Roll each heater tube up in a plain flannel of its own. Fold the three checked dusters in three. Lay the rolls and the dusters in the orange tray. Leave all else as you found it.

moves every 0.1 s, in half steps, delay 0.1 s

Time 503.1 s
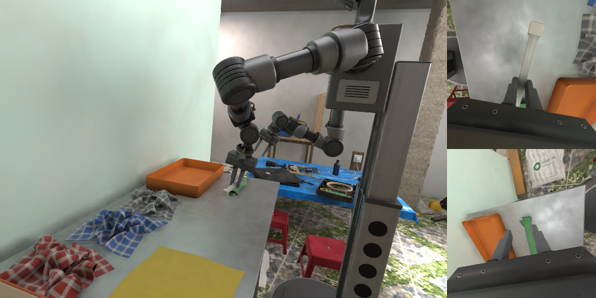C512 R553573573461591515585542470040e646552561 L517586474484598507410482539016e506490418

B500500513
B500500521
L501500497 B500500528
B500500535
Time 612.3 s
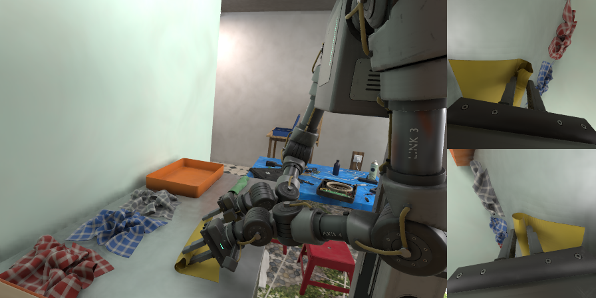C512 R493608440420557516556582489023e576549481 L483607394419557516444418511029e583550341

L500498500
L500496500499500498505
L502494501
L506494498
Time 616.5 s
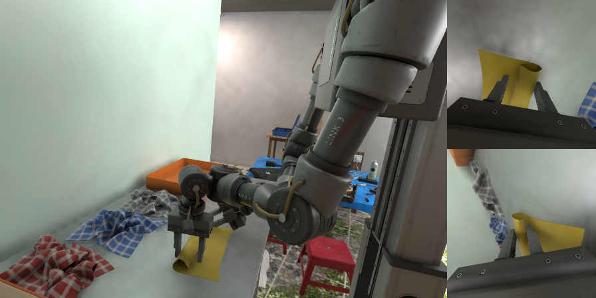C512 R492608440420557516556582489023e576549481 L485609393500600500402500520053e540549354

R498498501
R502498499
R502498499500500500505
R504494499
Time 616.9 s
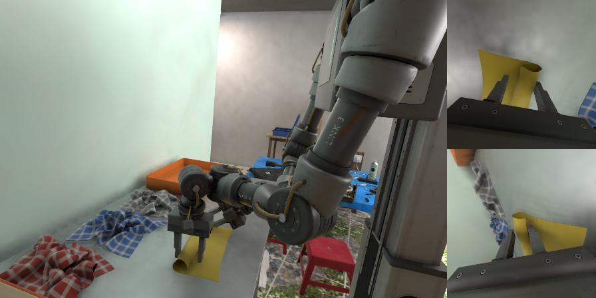C512 R492607440420557516556582489033e576549482 L485609393500600500402500520053e540549354

R506494498 L500500500500500500497
R506492498499500496500
R506490498497500490507
R506486498498500484500
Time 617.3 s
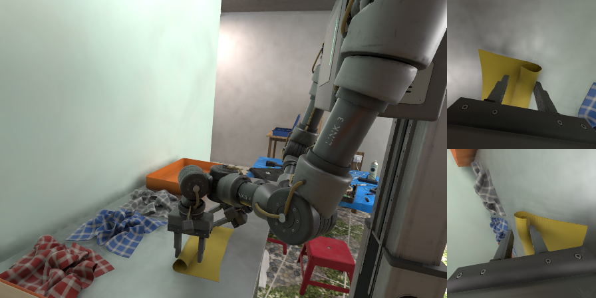C512 R494605439422560516559580488041e576549483 L485609393500600500402500520050e540550354

R506488500496500480500 L500500500500500500497
R506490500495500476500
R504492499495500476505 L500500500500500500497
R503494497495500474500
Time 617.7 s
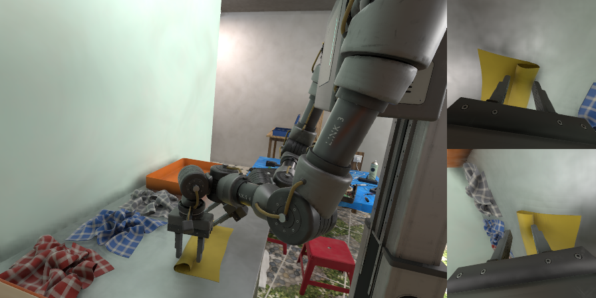C512 R495603439431571514569571486046e575548485 L485609393500600500402500520044e540550354

R504496499494500473500 L500500500500500500497
R502496499494500471500
R502496499494500471508 L500500500500500500497
R502494499493500469500
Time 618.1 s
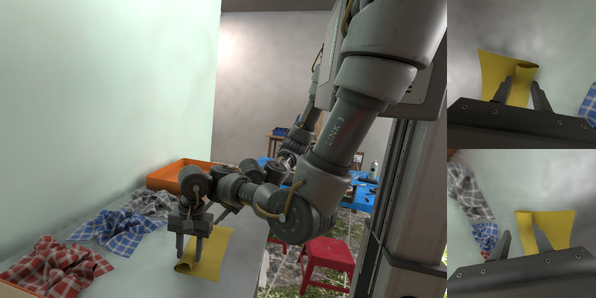C512 R495602439447584511582555484052e574548487 L485609393500600500402500520038e540549354

R502496499493500469500 L500500500500500500497
R502498499494500471500
R502500499494500471500 L500500500500500500497
R498500501493500469500
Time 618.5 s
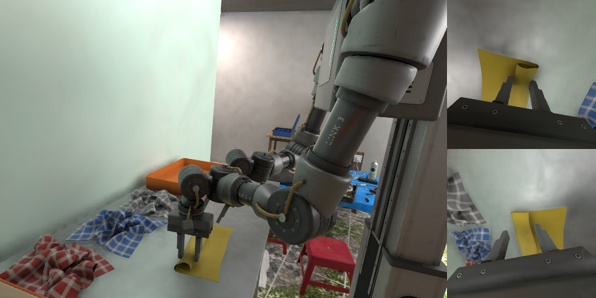C512 R496602439469595506593531481054e578550475 L485609393500600500402500520032e540549354

R494502502493500467500 L500500500500500500497
R492506502495500468500
R494506500496500470500 L500500500500500500497
R494506500495500476500
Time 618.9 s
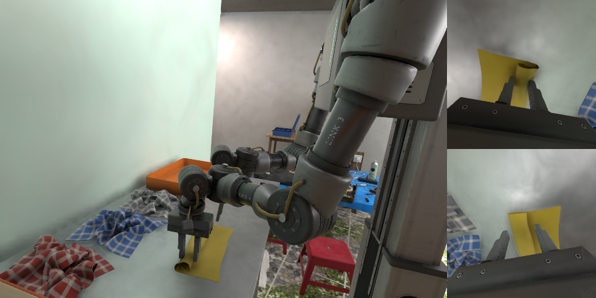C512 R494603439493600502598508481054e572550463 L485609393500600500402500520026e540549354

R496508501496500485500 L500498500500500500497
R498512501
R500514500 L500500500500500500497
R500518500
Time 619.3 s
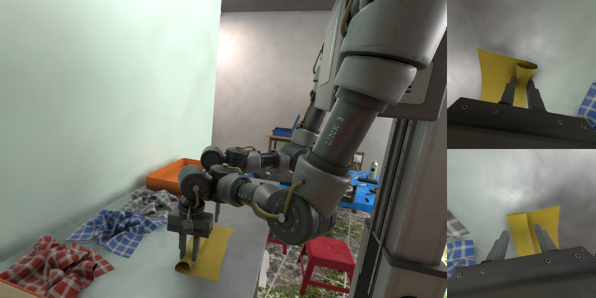C512 R494605439500600500598500481054e569549459 L485609393500600500402500520023e540549354

R500518500
R500516500
R500510500
hold
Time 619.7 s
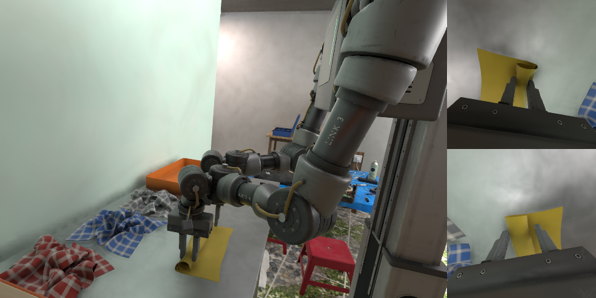C512 R494608439500600500598500481054e569549458 L485609393500600500402500520023e540549354

R500502500
hold
hold
R501500502499500498497
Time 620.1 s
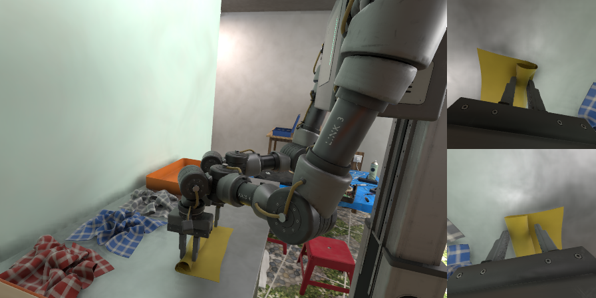C512 R494609439499600500598501481054e569549458 L485609393500600500402500520023e540549354

hold
hold
R500498500500500500497
hold
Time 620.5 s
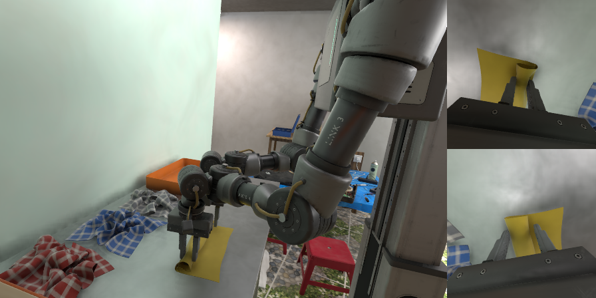C512 R494609440500600500598500481048e569548458 L485609393500600500402500520023e540549354

R500500500501500502497
hold
R500500500500500500497
hold
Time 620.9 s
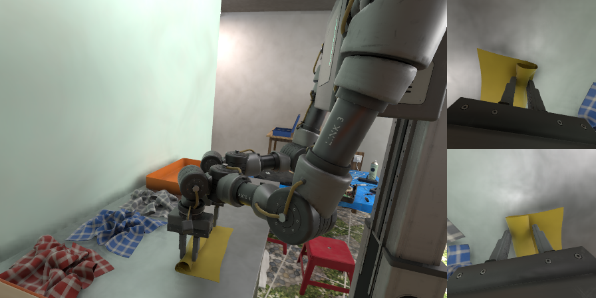C512 R494609440500600500598500481042e569549458 L485609393500600500402500520023e540549354

R500500500500500500497
hold
R500500500500500500497
hold
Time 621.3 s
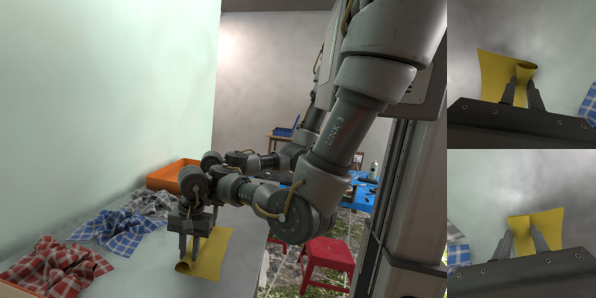C512 R494609440500600500598500481036e569549458 L485609393500600500402500520023e540549354

R500500500500500500497
hold
R502500499500500500497
hold
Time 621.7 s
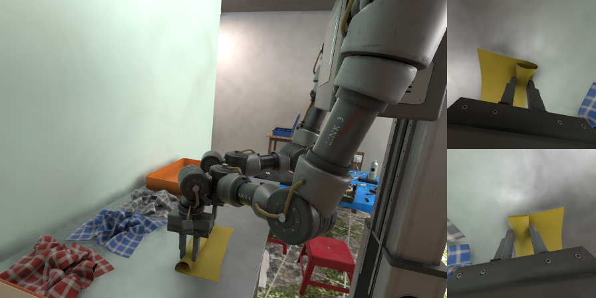C512 R494609439500600500598500481030e569549458 L485609393500600500402500520023e540549354

R500500500500500500497
hold
R500500500500500500497
hold
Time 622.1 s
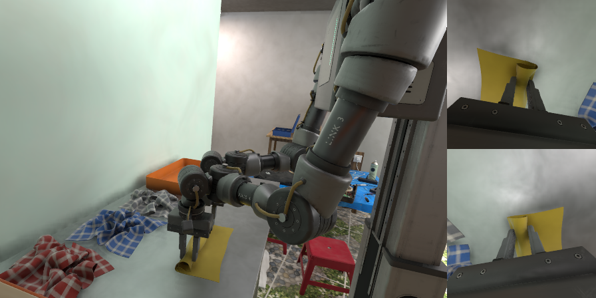C512 R494609439500600500598500481024e569549458 L485609393500600500402500520023e540549354

R500500500500500500497
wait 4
R500498500501500504500 L500498500501500504500
R500498500503500510500 L500496500503500510500
R500496500505500517500 L500494500503500518500
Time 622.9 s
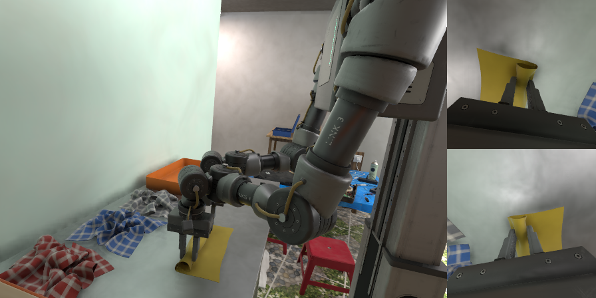C512 R494609439498600500598502481023e570549459 L485609393498600500402498520023e542550353

R500494500505500524500 L500494500505500524500
R501494502505500526500 L501494502505500526500
R498494501505500526500 L500494500505500526500
R498496501505500526500 L498496501505500526500
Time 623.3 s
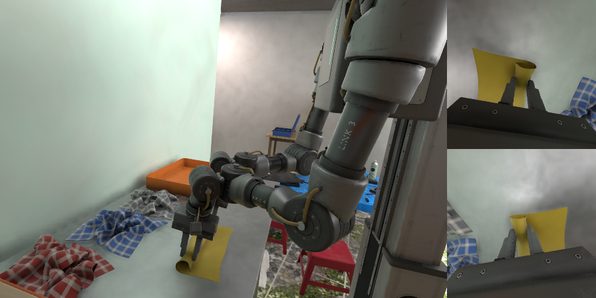C512 R494607440481598504596519481023e576551466 L484607394481598504404481519023e553551353

R498498501505500526500 L498498499505500526500
R498498501505500526500 L498498499503500526500
R500498500505500526500 L498498499504500528500
R500498500505500526500e505498534 L498498501506500527500
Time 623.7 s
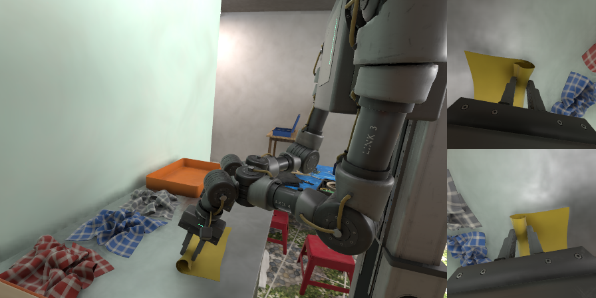C512 R493607440463593508591538482023e578551476 L484607394464593507409463519023e568551354

R498500501505500526500 L500498500505498526500e556494492
R498500501505500526500 L498498501505500526500
R498500501505500526500 L498500501506500527500
R498502501505500526500 L498502499506500527500
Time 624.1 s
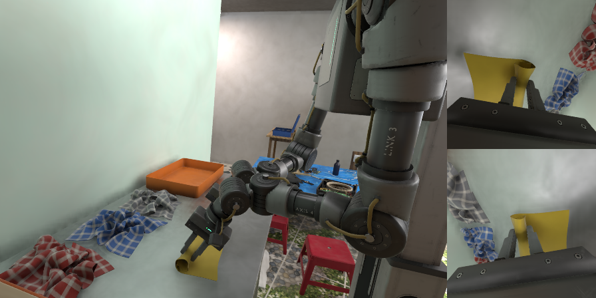C512 R493607440446584511582555483023e579550481 L484607394447584510418446517023e578550351

R498502501506500527500 L498502499506500527500
R500500500505500526500 L500502500505500526500
R500500500505500524500 L500500500507500525500
R498504501507500523500 L500502500507500523500
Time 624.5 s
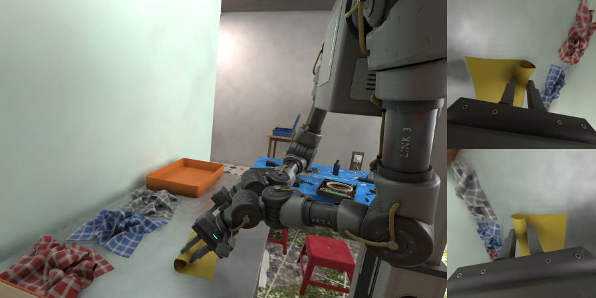C512 R493607440431571514570570485023e581550480 L483607394431572513430430514023e583549346

R498504499507500523500 L498504501505500524500
R498504499504500520500 L498504499504500520500
R500504500502500516500 L498504499502500516500
hold
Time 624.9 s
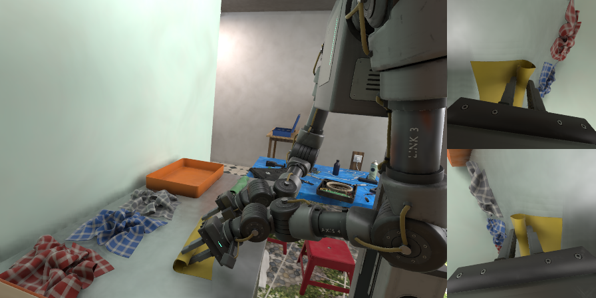C512 R492608440422561516559580488023e582551478 L483608394422561516441420512023e584549344

hold
hold
L498498501500500500506
hold
L500496500
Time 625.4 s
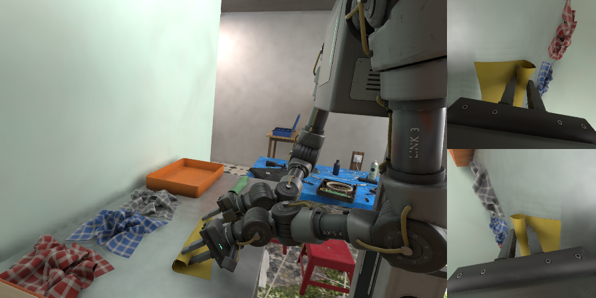C512 R492608440420557516556582488023e583551477 L483608394420558516444418512023e584549343

L502494499500500500511
L504492499
L504492499
L506490498501498496500
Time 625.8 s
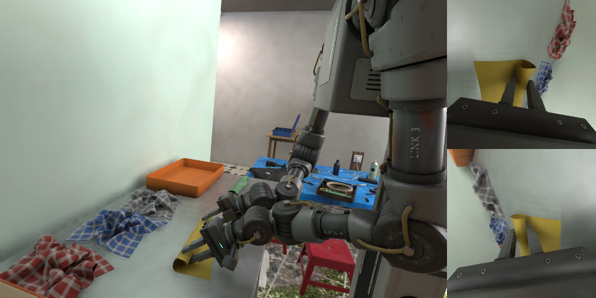C512 R492608440420558516556582488023e583551477 L483607394420558516444418512032e585549343

L506488500499500490506
L508488500498500484500
L508490498496500480504
L506492498495500476500
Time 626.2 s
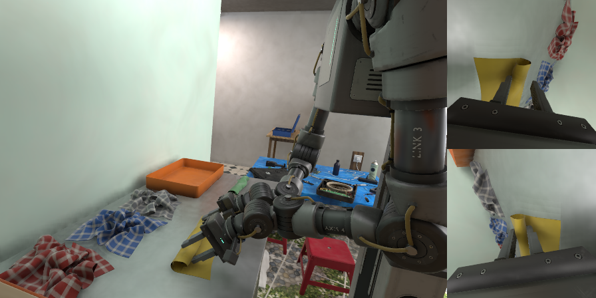C512 R492608440420558516556582488023e583551477 L485604393425564515437423512044e586549344

L502492499493500475504
L502494499495500474500
L502494499494500473504
L502496499494500471500e464506529
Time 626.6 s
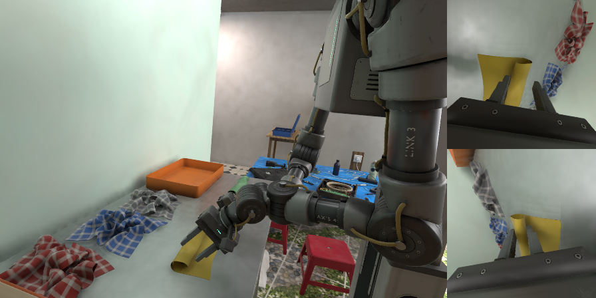C512 R492608440420558516556582488023e583551477 L486603393438578513424437515052e582549349

L502496501494500471507e446510522
L502496501493500469500
L502496499493500469500
L501498502493500469500
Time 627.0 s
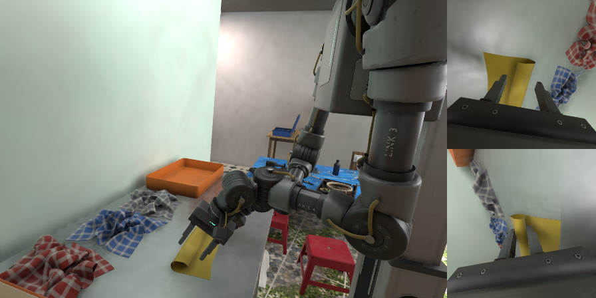C512 R492608440420558516556582488023e583551477 L486602393457590509412456518059e570551354

L497498505496500470500e391502504
L494498510496500472500e357500441
L496504499494500471500e355494420
L496510485491498469500
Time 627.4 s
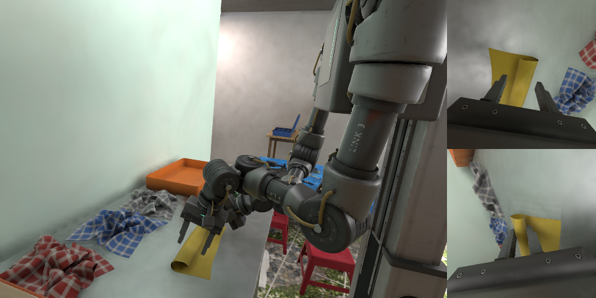C512 R492608440420558516556582488023e583551477 L486601395474596507406473519059e551551351

L493508491493498467500e436488493
L494506500494500473500e466490514
R501500502 L496508501495500481500
L498510501497500490500
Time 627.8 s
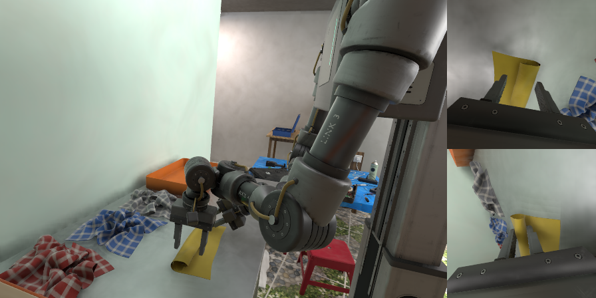C512 R492608440420558516556582488023e583551477 L485603393497600501402497519059e534549348

L498514499499500496500e517504516
L499518498
L500520500500500500500
L500518500
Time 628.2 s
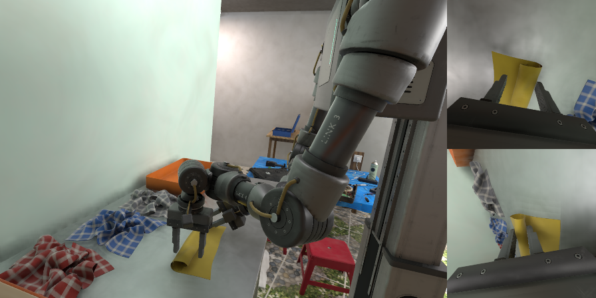C512 R492608440420558516556582488023e583551477 L484606393500600500402500519059e538549352

L500514500
L500508500
L500504500
hold
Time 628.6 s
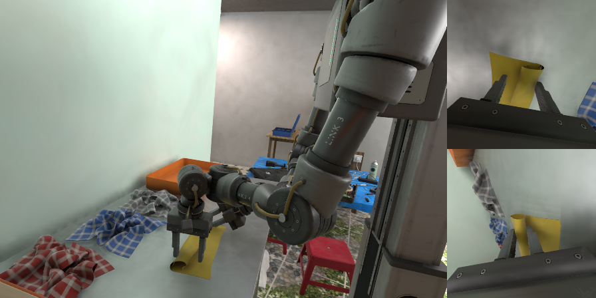C512 R492608440420558516556582488023e583551477 L484609393500600500402500519059e540549354

hold
L500500500500500500497
hold
L502500499500500500497
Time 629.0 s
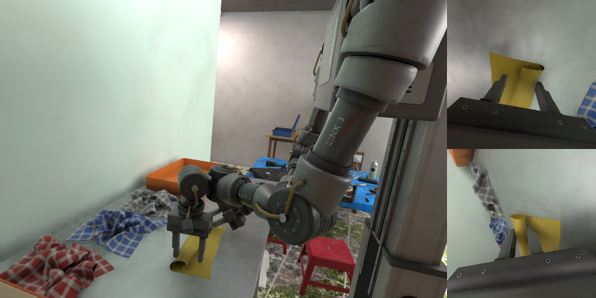C512 R492608440420558516556582488023e583551477 L484609393500600500402500519056e540550354

hold
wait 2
R498500501500500500506
R498498501
R500496500 L500500500500500500497
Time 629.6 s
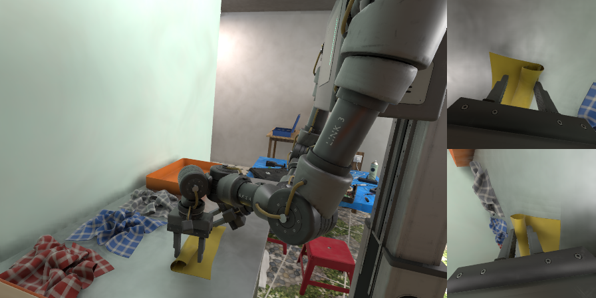C512 R492608440420558516556582489023e583551477 L485609393500600500402500519054e540550354

R504496499500500500506
R504494499
R504494501
R506492500499500496500
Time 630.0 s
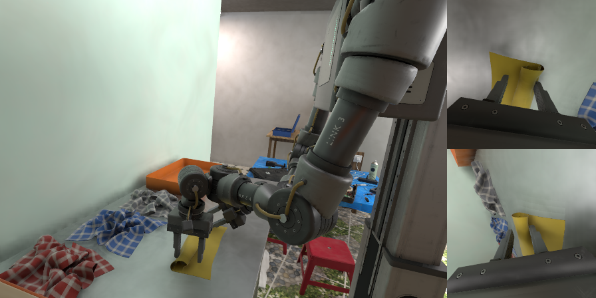C512 R492607440420557516556582488033e583551478 L485609393500600500402500519054e540550354

R508490498497498490507
R508488498498500484500 L500498500500500500497
R506488498496500480500e487496512
R504490499495500476500 L498500501500500500497
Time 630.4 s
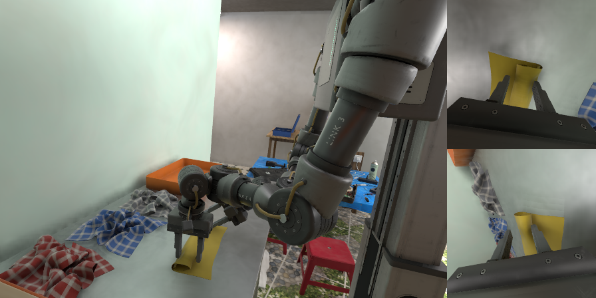C512 R494605440424563515562578488040e583551479 L485609393500600500402500519048e540550354

R502492499495500476505
R504494499495500474500 L500500500500500500497
R504494499494500473500
R502494499494500471500 L502500499500500500497
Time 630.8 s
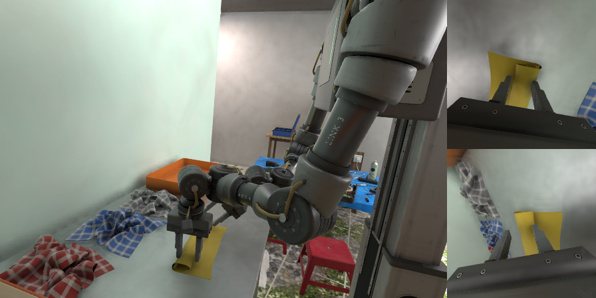C512 R495603439438577512576563485045e579550482 L484609393500600500402500519042e540549354

R502496499494500471508
R502496499493500469500 L500500500500500500497
R502496499493500469500
R500498500494500471500 L500500500500500500497
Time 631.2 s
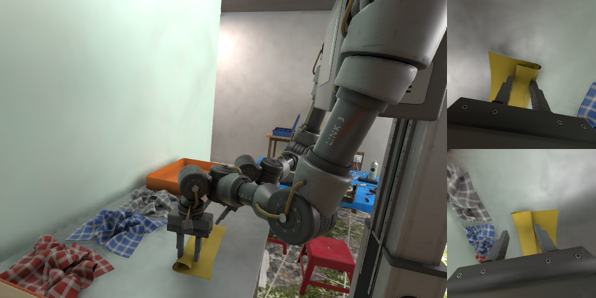C512 R495602439457590509588544482053e578550478 L484609393500600500402500519036e540549354

R499500498494500471500
R498502501493500469500 L500500500500500500497
R496502501495500466500
R494504502495500466500 L500500500500500500497
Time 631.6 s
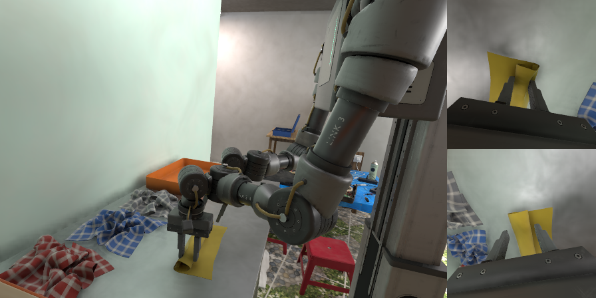C512 R495602439478598504596522481053e575550467 L485609393500600500402500519030e540549354

R492506502494500471500
R494508500495500476500 L500500500500500500497
R498508499498500484500
R498510501 L500500500500500500497
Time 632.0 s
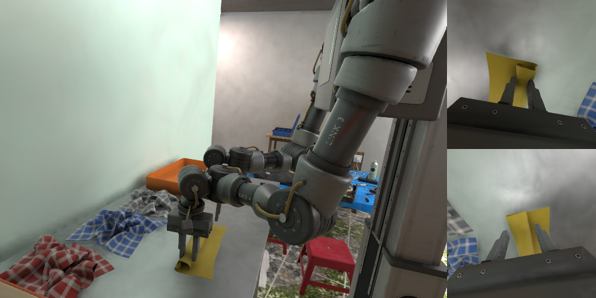C512 R494603439497600501598503481053e569549461 L484609393500600500402500519024e540549354

R501516502
R500518500
R502518499
R500516500
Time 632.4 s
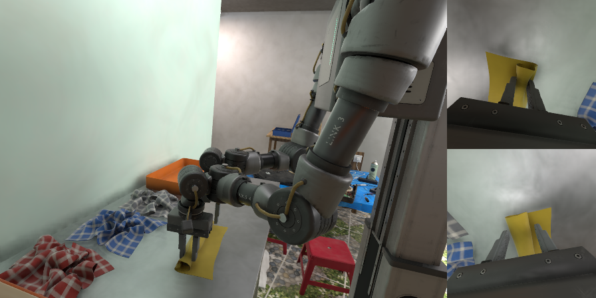C512 R494607439500600500598500481053e568548458 L484609393500600500402500519023e540549354

R500512500
hold
hold
hold
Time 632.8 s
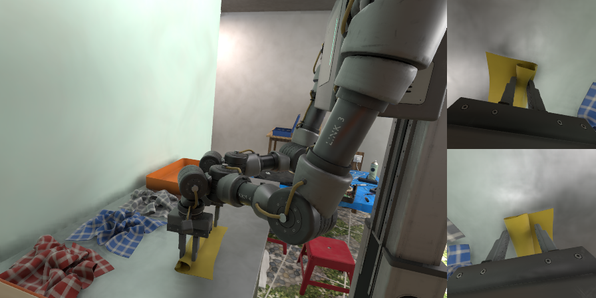C512 R494609439500600500598500481053e568548458 L484609393500600500402500519023e540549354

R500500500500500500497
hold
hold
R500500500500500500497
hold
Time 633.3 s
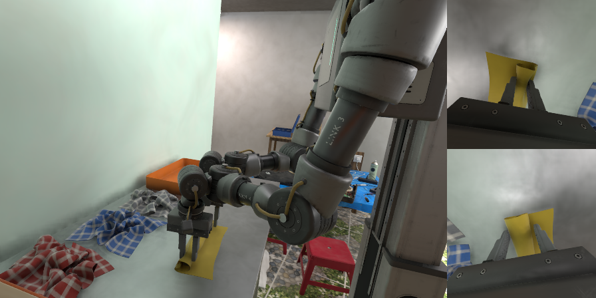C512 R494609439500600500598500481047e568548458 L484609393500600500402500519023e540549354

R500500500500500500497
hold
R500500500500500500497
hold
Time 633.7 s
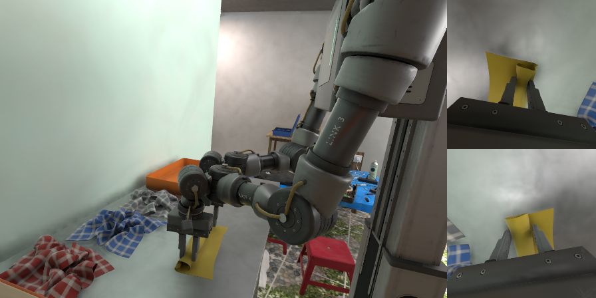C512 R494609439500600500598500481041e568548458 L484609393500600500402500519023e540549354

R500500500500500500497
hold
R500500500500500500497
hold
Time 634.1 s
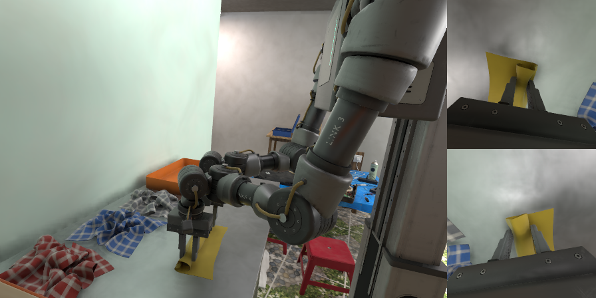C512 R494609439500600500598500481035e568548458 L484609393500600500402500519023e540549354

R500500500500500500497
hold
R500500500500500500497
hold
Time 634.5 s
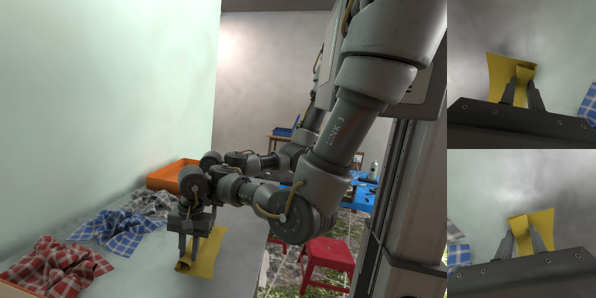C512 R494609439500600500598500481030e568548458 L484609393500600500402500519023e540549354

R500500500500500500497
hold
R502500499500500500497
hold
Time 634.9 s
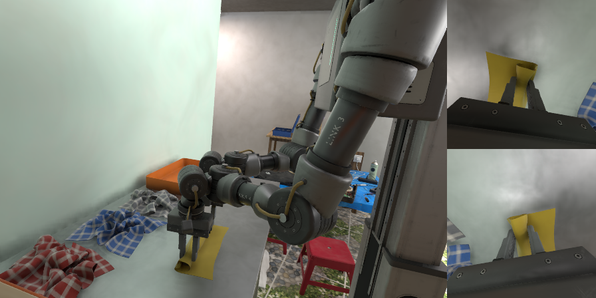C512 R493609439500600500598500481024e568548458 L484609393500600500402500520023e540549354

R501500502499500498497
hold
R500500500 L500500500
hold
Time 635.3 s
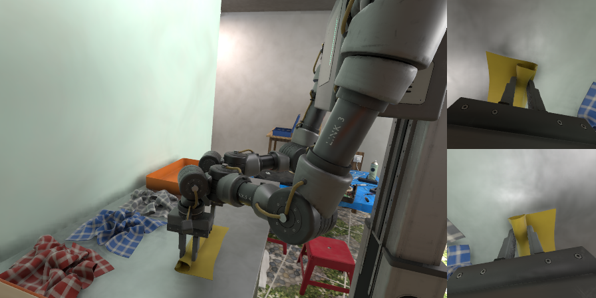C512 R494609439500600500598500481024e568548457 L484609393500600500402500520023e540549354

hold
hold
R500498500502500506500 L500498500501500504500
R500496500501500512500 L500496500503500510500
R500496500503500518500 L500494500503500518500
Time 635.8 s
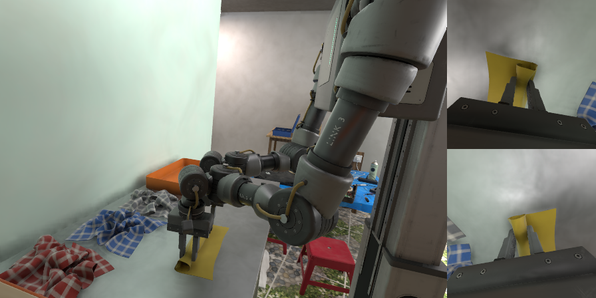C512 R494609439498600501598503481024e568548458 L484609393498600500402498520023e541550354

R500494500504500522500 L500494500505500524500
R501494502505500526500 L500496500505500526500
R499494502506500527500 L498494501506500527500
R498496501505500526500 L498496501505498526500
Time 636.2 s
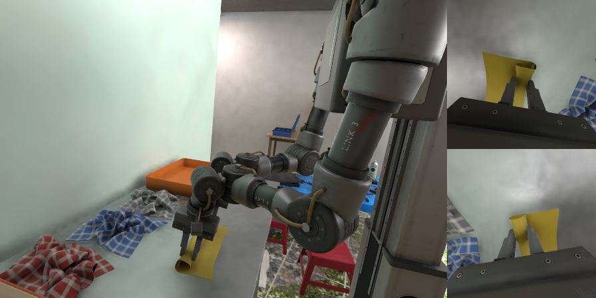C512 R493607440478598504596522481024e576551464 L484607394479598505404479520023e554551353

R498498501505500524500e524504525 L498496499505498526500
R500498500505500526500 L498498499503500526500
R500498500505500526500 L499498498503500526500
R500498500505500526500 L498498499506500527500
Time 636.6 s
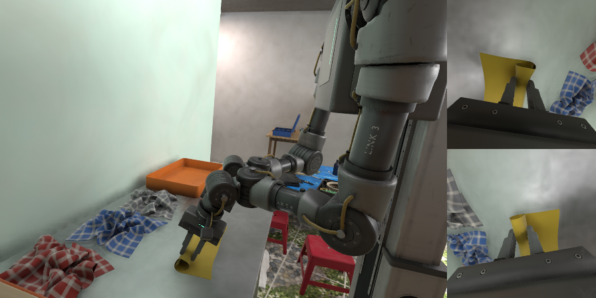C512 R493607440463593507591538482024e580551469 L484607394464593507409463519023e564551354

R498500501505500526500 L498500501506500527500
R499500502505500526500 L498500501506500527500
R499500502505500526500 L498500501506498527500
R498500501506500527500 L498500499505498526500
